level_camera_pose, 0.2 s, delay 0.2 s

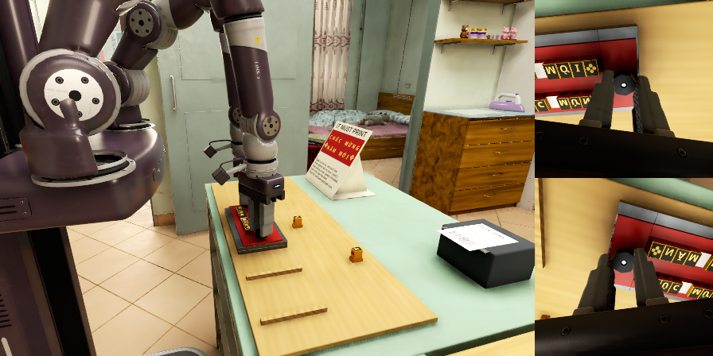R -14 314 589, 0 100 -1, -65 0 76, 24. L -59 314 755, -1 100 1, 0 -1 100, 24. Base. Camera 375, 0 32 95, 100 0 0
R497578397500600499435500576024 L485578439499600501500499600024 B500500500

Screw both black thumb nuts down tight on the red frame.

R497579397499600500524500597000 L485579439499600500582501558000
